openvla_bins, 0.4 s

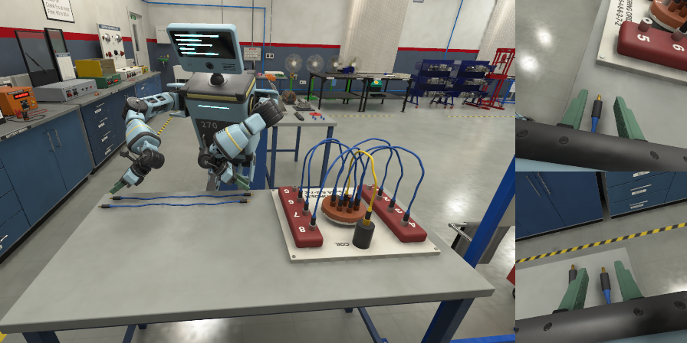R -588 68 1072, -80 56 18, -11 -44 89, 40. L -50 59 1129, 76 54 36, 11 44 -89, 40. Base. Camera 604, 3 -90 -44

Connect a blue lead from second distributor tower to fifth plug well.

128 136 132 128 128 128 61 128 135 132 128 130 129 61 128 128 128
